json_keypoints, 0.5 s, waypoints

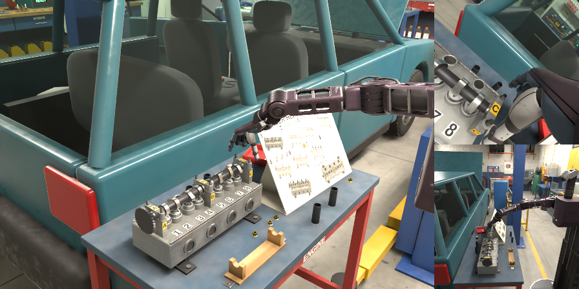R 670 -182 993, 0 5 -100, 100 5 1, 61, tips 13 -11 103, 13 89 104, 5 37 63, -8 34 55, -18 33 50. Base. Camera -20 786 1559, 58 -70 -41, -77 -64 2
{"arm": {"points": [669.5, -187.8, 1113.3, 629.4, -184.1, 993.2, 710.2, -180.0, 993.6], "thumb": [12.9, -10.7, 103.2], "index": [12.7, 88.7, 103.9], "middle": [4.9, 36.9, 62.5], "ring": [-8.1, 33.5, 55.3], "little": [-18.2, 32.8, 49.6]}, "base": [0.0, 0.0, 0.000]}

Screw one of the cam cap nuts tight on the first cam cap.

{"arm": {"points": [615.9, -143.0, 1124.2, 594.7, -150.5, 1004.0, 637.5, -129.9, 1004.5], "thumb": [13.0, 12.4, 90.4], "index": [13.7, 63.3, 91.3], "middle": [5.0, 36.9, 62.1], "ring": [-8.1, 33.7, 54.5], "little": [-18.1, 32.8, 49.7]}, "base": [0.1, 0.1, 0.000]}
